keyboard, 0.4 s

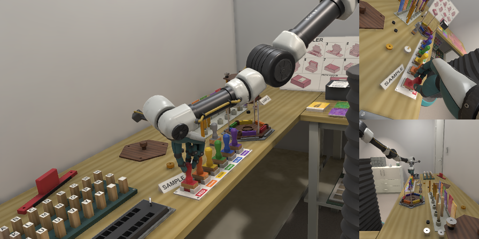R -25 462 958, -1 100 0, 60 0 80, 14, tips 14 32 124, 24 60 125, 5 62 125, -10 42 56, -22 42 51. Base. Camera 546, -3 32 95, 99 10 0

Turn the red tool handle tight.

> r2 e1 x14 thumb -3 -12 6 index 2 6 2 middle 0 6 3 ring 0 1 -1
